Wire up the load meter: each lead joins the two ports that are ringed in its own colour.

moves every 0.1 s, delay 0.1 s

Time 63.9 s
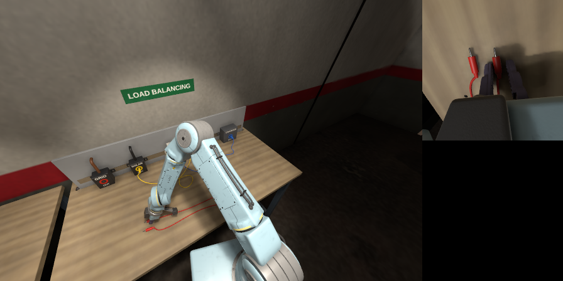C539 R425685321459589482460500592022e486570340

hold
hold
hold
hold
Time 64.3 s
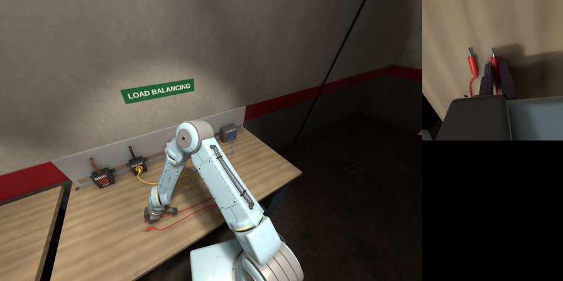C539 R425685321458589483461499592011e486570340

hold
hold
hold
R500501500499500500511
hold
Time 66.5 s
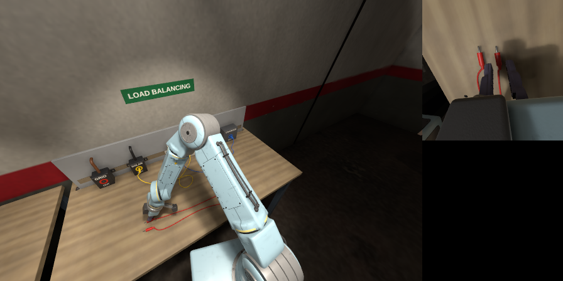C539 R426675320457588481461500592022e490561336

R497517499501499499500
R497521499
R498520499501500499500
R499514501
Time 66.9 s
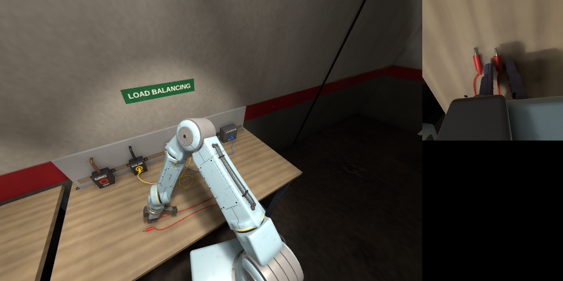C539 R425684320458589482460500592022e486568339

R499508501500500500500
hold
hold
hold
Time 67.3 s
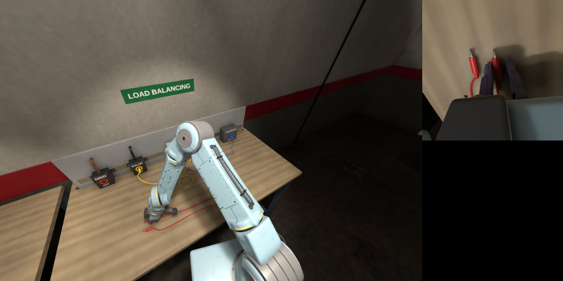C539 R424685321458589482460500592021e486570341

R500502500500500500490
R500502500500500500490
R500502500500500499490
R501502500500500499488
hold
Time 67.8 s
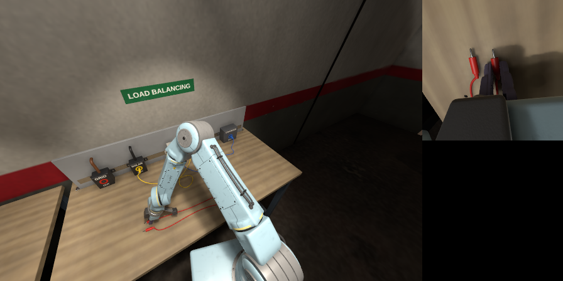C539 R424685320458589482460500592012e486570340

hold
hold
hold
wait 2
R501491500
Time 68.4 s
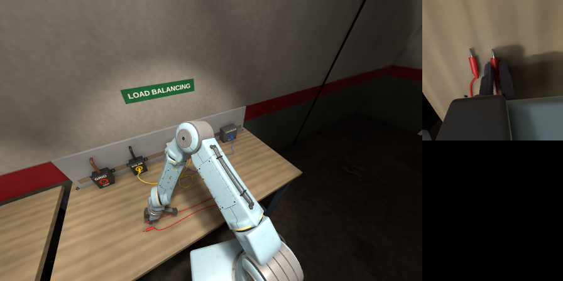C539 R424685321458589482460499592011e486570340

R502480503500501500500
R507472514500503501500
R515470527499506501500
R522473540499510502500
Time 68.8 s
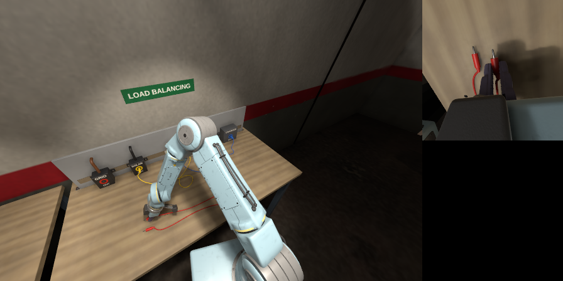C539 R427676325457589483463499593011e493560337

R527478549499512503500e539484508
R529483553499514502500e537488508
R529486553499515502500e533491507
R529488553500516502500e530493505
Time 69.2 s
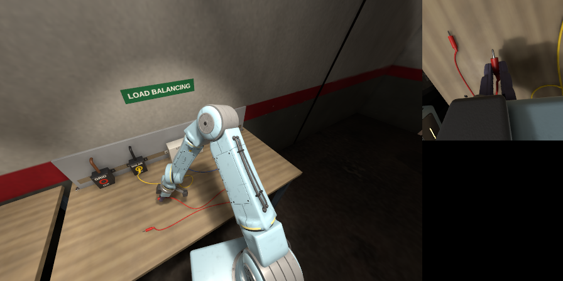C539 R439667346452587491481500598011e509554340

R530489555500518501500e527495504
R530492554500519500500e521497504
R531495556500520500500e517499504
R531498555500521500500e512502505
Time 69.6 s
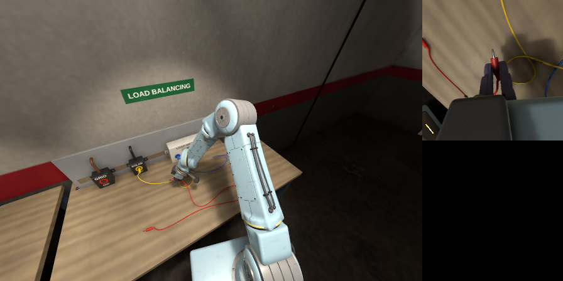C539 R452663370450586505509500600011e519553342

R531500555500522500500e506504505
R531503555500523499500
R532505556500524499500
R532507556500525498500
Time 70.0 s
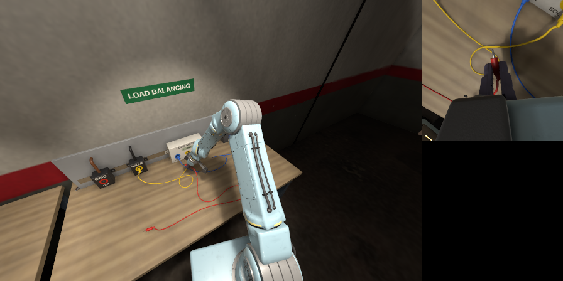C539 R466663394454587520542501591011e520556344

R532510555500526498500
R531513555499527498500
R531514551498527498500
R525512542499522498500
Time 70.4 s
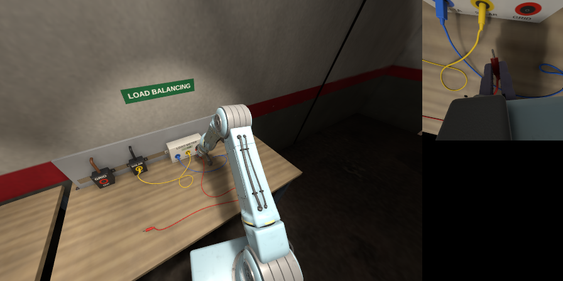C539 R481667418467588534574501568011e511564349

R518509530500516498500
R511506518500511499500
R505503509500506499500
R502502504
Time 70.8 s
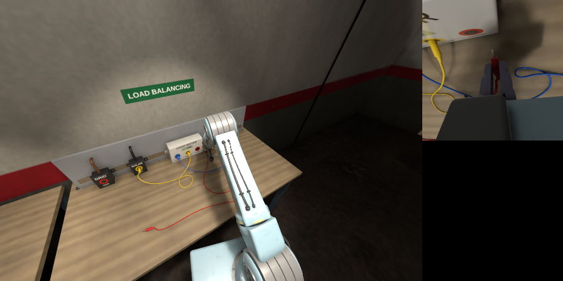C539 R488671430477589540587500550011e505570351

hold
R500500501
hold
R500500500
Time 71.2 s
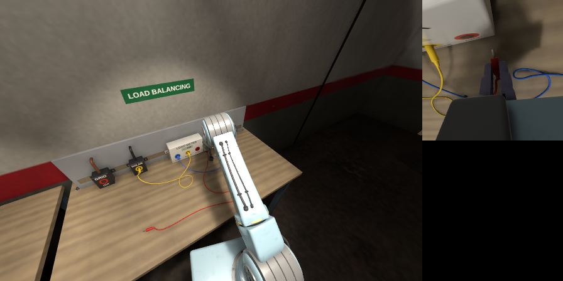C539 R488671431478589540587500549011e505571351

hold
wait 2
R492502498499501500500
R484504496
R477507496
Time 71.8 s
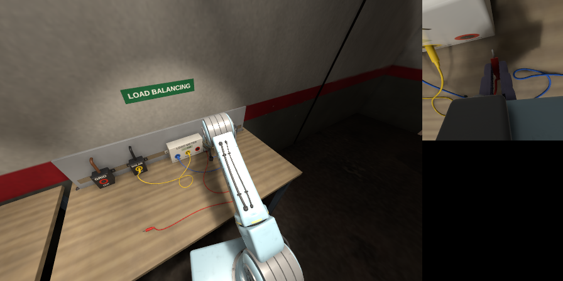C539 R486672430478589539588500548011e502571350

R476507498
R481505502
R490501507
R495500508
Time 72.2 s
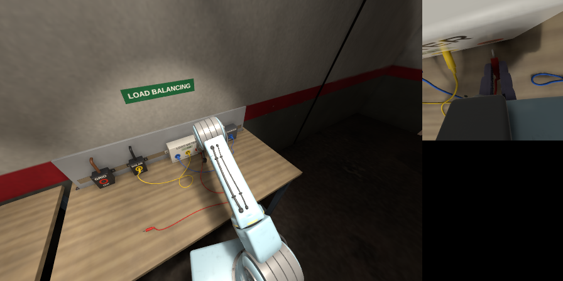C539 R477674430478589539588500548011e496575350

R496500508
R496500506
R497500505
hold
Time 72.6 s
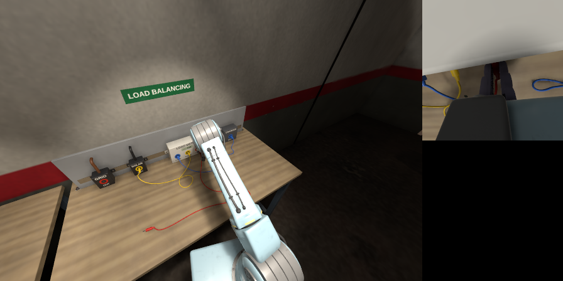C539 R476674433478589539588500548011e494578350

R498500503
hold
hold
R498500504
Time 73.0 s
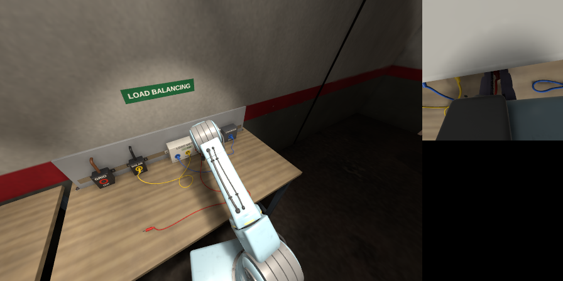C539 R476674433478590539588500548011e494578350

R497500506
R497500506
R497500506
hold
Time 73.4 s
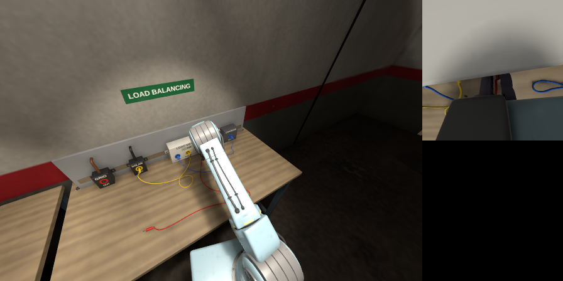C539 R475674434479590538588501548011e493579351

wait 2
R497500506
R496500507
hold
R496500507
hold
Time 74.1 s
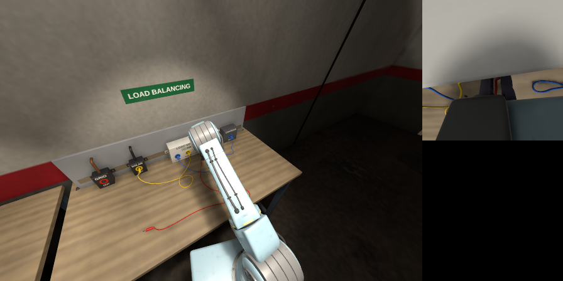C539 R475674434479590538588501548011e493579351

R496500507502499501500
hold
hold
R496500508
R495500509
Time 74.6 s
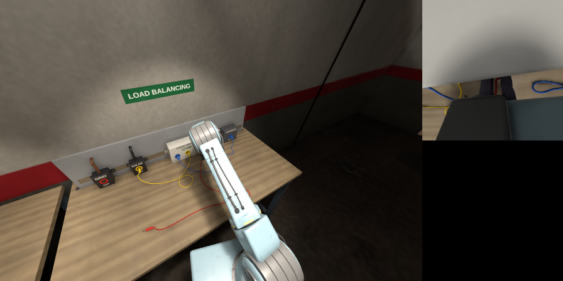C539 R475674434478590538588501548011e493579351

hold
hold
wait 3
R496500507
hold
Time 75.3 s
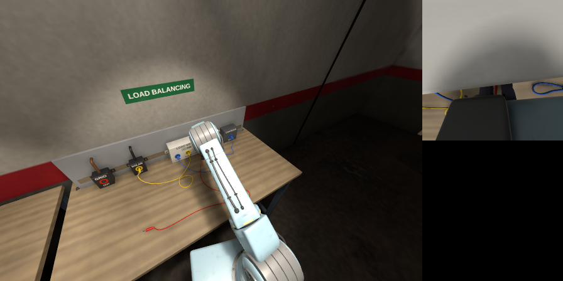C539 R475674435478590538588501548011e493580351

R496500508
hold
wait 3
R497500506
R498500503
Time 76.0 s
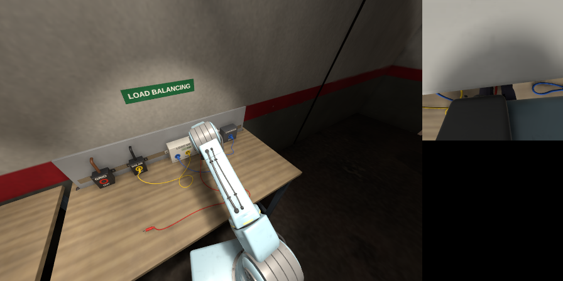C539 R475674435478590538588501548011e493580351

R499500501
R500500499
hold
hold
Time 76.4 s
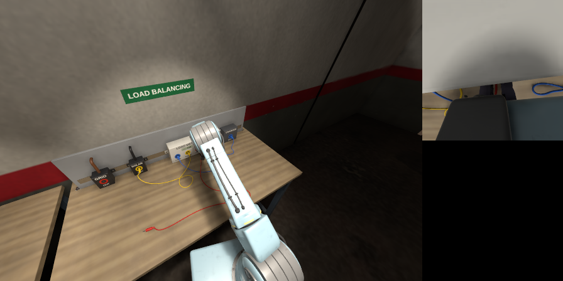C539 R475674435478589539587500548011e494579351

hold
R501500499500500500511
hold
hold
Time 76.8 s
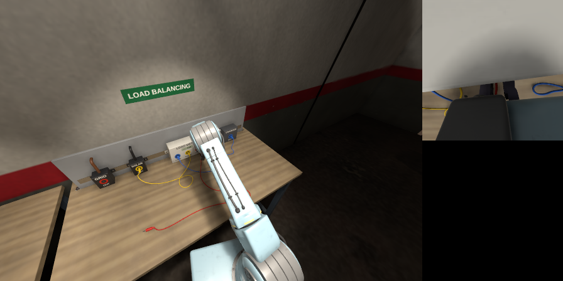C539 R475674434478589539587500548022e494579351

hold
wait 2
R500493498e496496495
R501486494500499500500
R503478484501494500500
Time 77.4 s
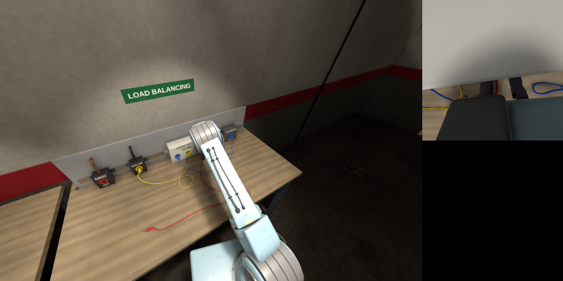C539 R475672434478589539587500549022e494576349

R506477473501488501500
R507484463501480502500
R506493457501473502500
R505497452501470502500
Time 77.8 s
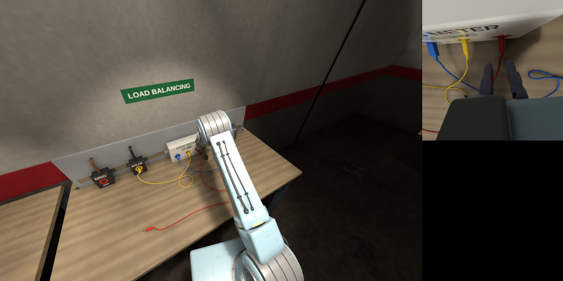C539 R478664421468588535574500567022e510561347

R505498448501469503500
R506500445501469503500e548487499
R507502443501469502500
R507505439500469501500
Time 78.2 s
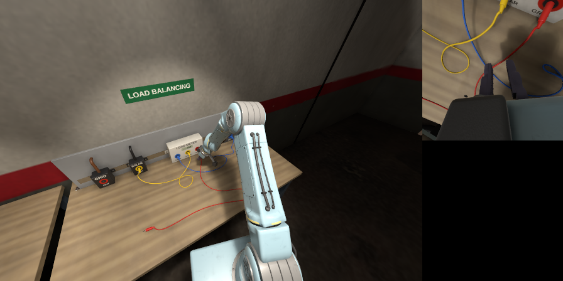C539 R480664398453586519537500593022e531555345

R509507438499471501500
R510509438499473500500
R510510439499475499500
R510512438499477498500
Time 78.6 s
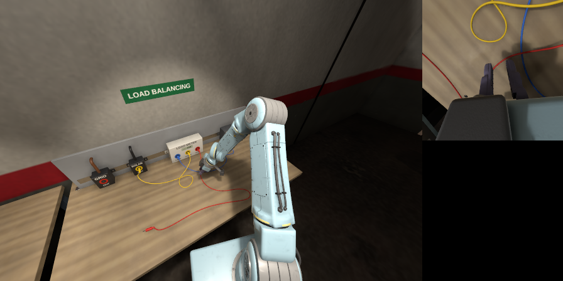C539 R483666375450586501500499600022e540553344

R510513443500480498500
R508512452500484498500
R506509466500489498500
R503506480500494499500
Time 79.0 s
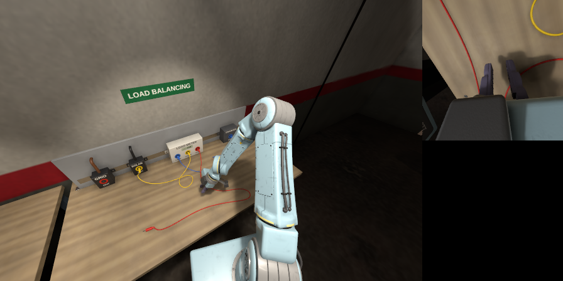C539 R488672349455588485469500595022e544554345

R502503489
R501501495500499500500
R500501499
hold
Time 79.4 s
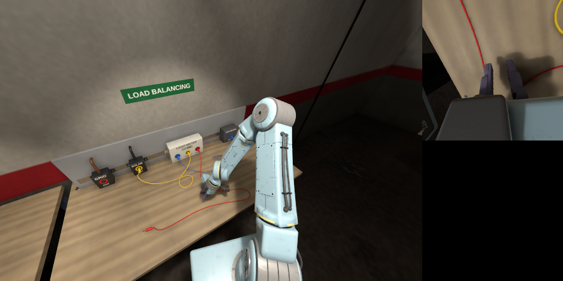C539 R488673344456588484465499594022e545555345

hold
hold
B499501500
B498506500
B496517500
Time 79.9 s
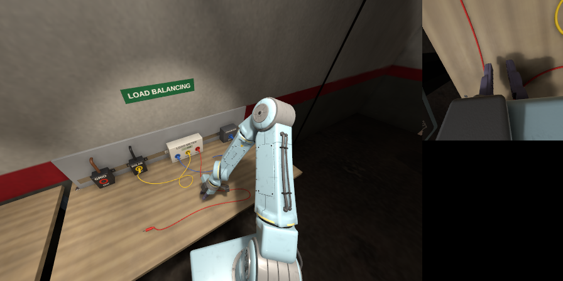C539 R488673345456588484465500594022e544555345

R499500500 B491529500
B487539500
B486547500
B484554500
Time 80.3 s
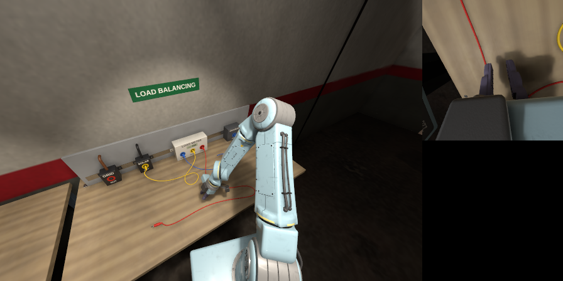C539 R488673345456588484465500594022e542555344

B482558500
B482560500
B483560500
B483557501
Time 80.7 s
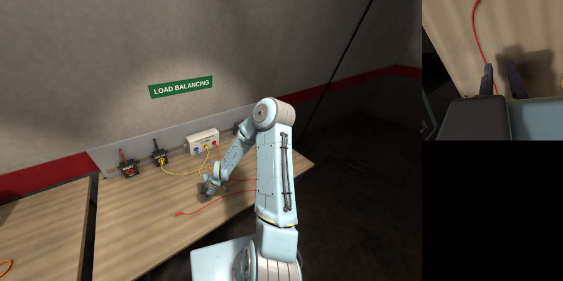C539 R488673345456588484465500594022e545555345

B484551501
B486545500
B489536500
B493524500
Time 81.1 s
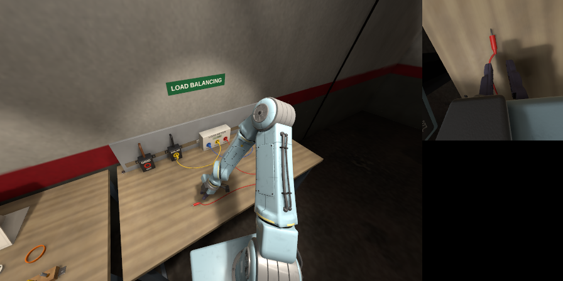C539 R489673345456589484465500594022e544555345

B496513500
hold
hold
hold
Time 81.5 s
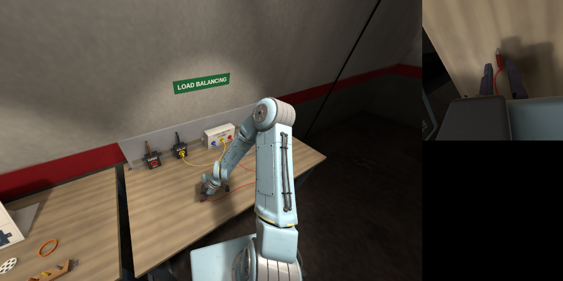C539 R488673345456588484465500594022e545555345

hold
hold
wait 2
R500500500500500499500
hold
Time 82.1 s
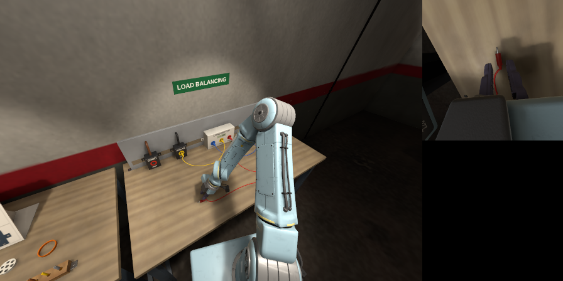C539 R488673345456588484465500594022e545555345

hold
hold
R499507500500499500500
R499514500500499499500
